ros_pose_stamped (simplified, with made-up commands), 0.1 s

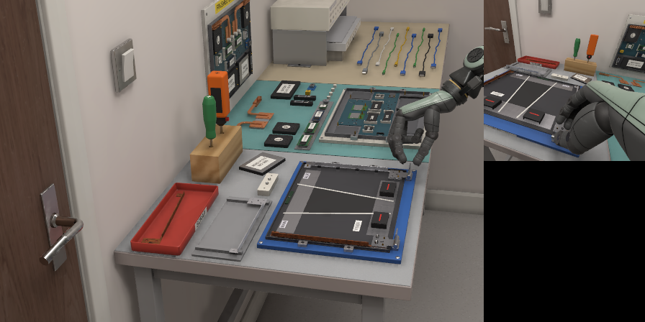R 327 -219 50, 27 39 -88, 89 -46 7, 13, tips 19 40 149, 30 72 150, 8 73 150, -13 48 79. Base. Camera 883 1237 753, -11 -90 -42, -99 14 -5
pose: {position: {x: 0.3270, y: -0.2192, z: 0.0500}, orientation: {x: -0.823, y: -0.512, z: -0.227, w: 0.099}}
gripper: {position: 0.0130}
thumb: {thumb_x: 0.0194, thumb_y: 0.0401, thumb_z: 0.1491}
index: {index_x: 0.0304, index_y: 0.0718, index_z: 0.1500}
middle: {middle_x: 0.0083, middle_y: 0.0727, middle_z: 0.1504}
ring: {ring_x: -0.0133, ring_y: 0.0482, ring_z: 0.0794}
base: {forward: 0.0000, left: 0.0000, turn_left: 0.000}

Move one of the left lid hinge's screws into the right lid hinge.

pose: {position: {x: 0.3270, y: -0.2192, z: 0.0579}, orientation: {x: -0.822, y: -0.512, z: -0.227, w: 0.100}}
gripper: {position: 0.0133}
thumb: {thumb_x: 0.0194, thumb_y: 0.0395, thumb_z: 0.1491}
index: {index_x: 0.0303, index_y: 0.0717, index_z: 0.1500}
ring: {ring_x: -0.0133, ring_y: 0.0482, ring_z: 0.0795}
base: {forward: -0.0002, left: 0.0000, turn_left: 0.000}
